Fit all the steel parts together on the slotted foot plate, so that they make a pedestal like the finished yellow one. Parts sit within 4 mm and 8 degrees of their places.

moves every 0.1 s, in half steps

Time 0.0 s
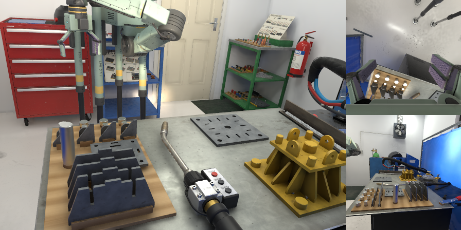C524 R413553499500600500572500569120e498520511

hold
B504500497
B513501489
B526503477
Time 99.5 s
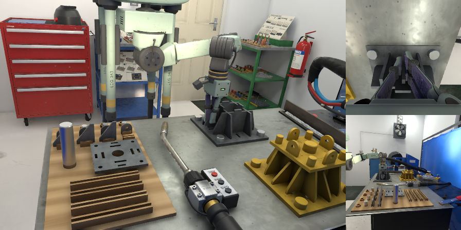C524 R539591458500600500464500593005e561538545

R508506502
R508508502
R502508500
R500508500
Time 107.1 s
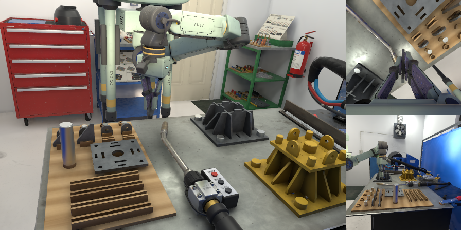C524 R489572435500600500405500532005e556521495

R586486535500432500500
R586484535500432500500
R588484537502430500500
R588484537502430500500
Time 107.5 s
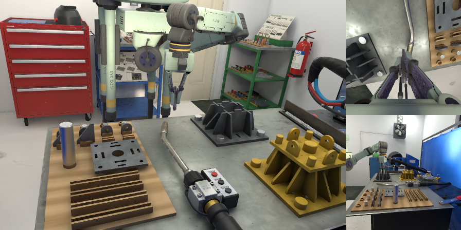C524 R507569443499600500402499483005e559518516

R588484537502432500500
R588484537500432498500
R586486535500432498500e487496574
R586486535500432498500e499522560
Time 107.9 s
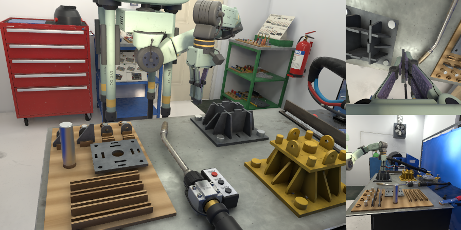C524 R525566451500600500422500438005e557517535

R588484535502432500500e497518554
R588484537502430500500e487502556
R588484537502430500500e477484556
R586486535500432498500e479488548
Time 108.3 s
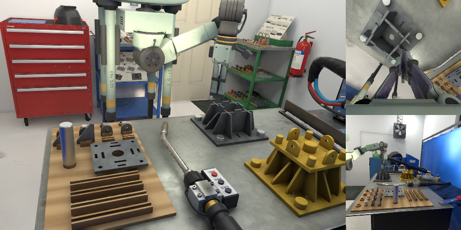C524 R543563458499600500461500408005e555518546

R588486535500432498500e492512536
R588490537500432500500e496518530
R588494537500432500500e490504528
R590504537502436498500
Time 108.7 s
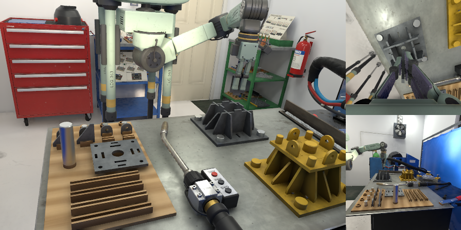C524 R561560466499600500509500400005e553520554

R584520535500444498500
R558554523500466498500
R528586512500486500500
R508600502
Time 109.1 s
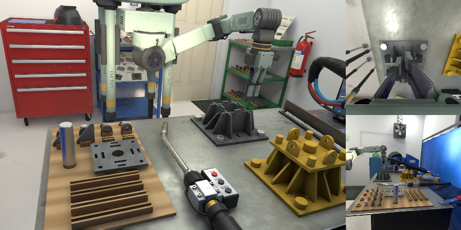C524 R574570471499600500536500407005e552523558

R500592500
R498572500
R498558500
R500540498
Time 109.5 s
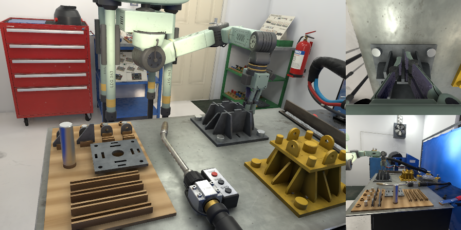C524 R574587471499600500536500407005e554530559

R498526500
R500512500
hold
hold
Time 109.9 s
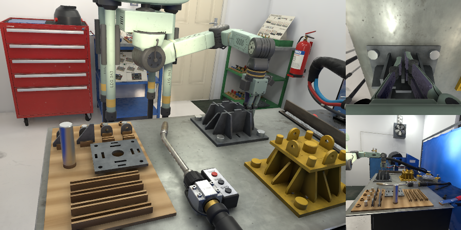C524 R574591471499600500536500407005e554532559

hold
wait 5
R494502498
R490506496502500500500
R492508496
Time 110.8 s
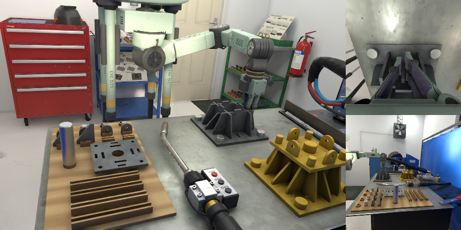C524 R573591471499600501536501407005e555532559

R498508498
R500508500
R500508500
R500508500
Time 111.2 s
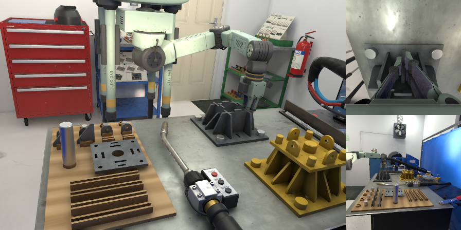C524 R573593471499600501536501407005e555532558

R500508500
R500508500
R500506500
R500504500
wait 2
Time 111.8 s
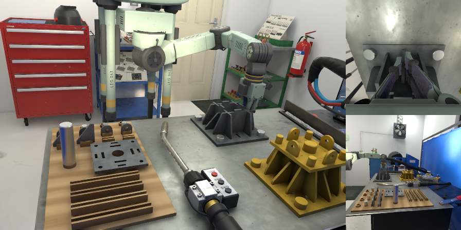C524 R573594471499600501536501407005e555533558

R500502500500500500511
hold
hold
hold
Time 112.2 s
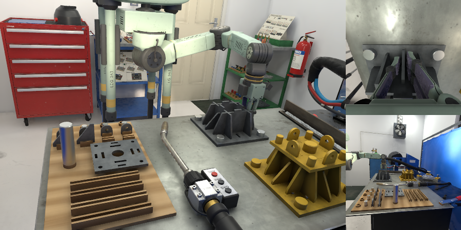C524 R573595471499600501536501407017e555533558

hold
hold
R500488500
R500474500e498496502
R500450500
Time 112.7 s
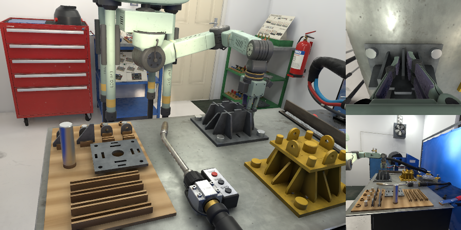C524 R573591471499600501536501407017e555532559

R500430502
R500408500
R496398498500502500500
R472408488500512500500
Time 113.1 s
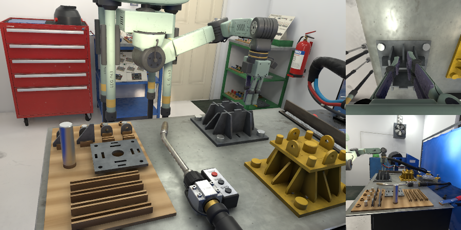C524 R572572470500600500535500406017e553524558

R444428477500528500503
R418456465500548500500
R405480461502562502500
R399494459502570502500e521508458
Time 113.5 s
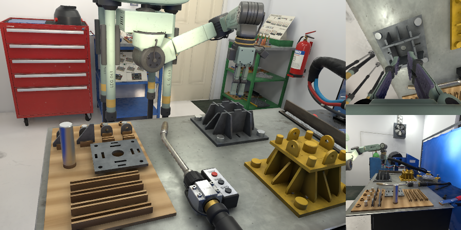C524 R555564463500600501499501400020e553520552

R401500459500570500500e523512452
R401504459500570500500e525514446
R401506459500568502500
R401504459500570502500
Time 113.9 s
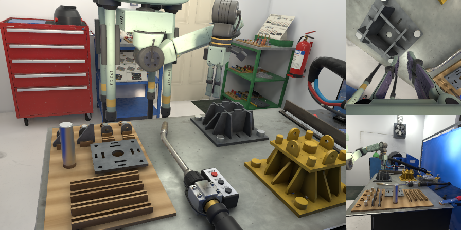C524 R537564456501600501457501410020e558522541

R401504459500570502500
R399504457500570502500
R397506457500570502500
R399504459500570502500
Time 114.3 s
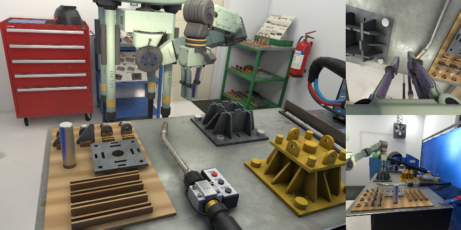C524 R514565446501600501415501447020e561522523

R399504459498570502500
R401504459498570502500
R401504459500570502500
R401504459500570500500e475508386
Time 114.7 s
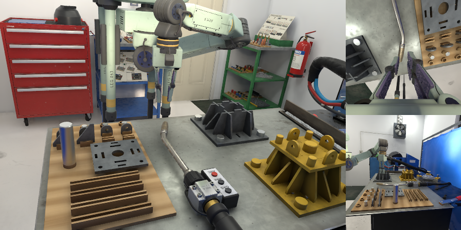C524 R493566438501600501400501496020e558522501

R401504459498570500500e467512386
R401504459498570502500
R399504459500570502500
R397506459500570502500
